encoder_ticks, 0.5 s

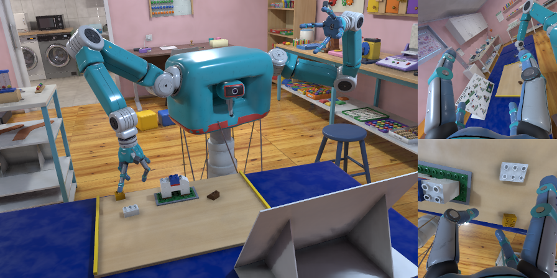R joints 5 128 -42 131 -71 38 -25, 240 -490 93, -1 6 -100, -76 -65 -3, 45, tips 0 -29 123, 96 0 108, 0 30 123, -96 0 108. L joints 53 54 10 117 -62 67 -87, 390 187 518, 19 -98 -7, -96 -20 21, 126, tips 0 73 123, 73 0 123, 0 -73 123, -73 0 123. Torso joints 355. Base. Camera 1319 -800 658, -81 45 -37, 51 86 -6
2107,3508,1575,3534,1240,2480,1769,45,0,-29,123,96,0,108,0,30,123,-96,0,108,2648,2661,2165,3374,1337,2808,1059,126,0,73,123,73,0,123,0,-73,123,-73,0,123,355,0,0,2048

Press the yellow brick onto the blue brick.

2131,3514,1431,3514,1190,2404,1321,45,0,-29,122,96,0,109,0,30,123,-96,0,108,2648,2661,2165,3374,1337,2808,1059,126,0,73,123,73,0,123,0,-73,123,-73,0,123,355,0,0,2048
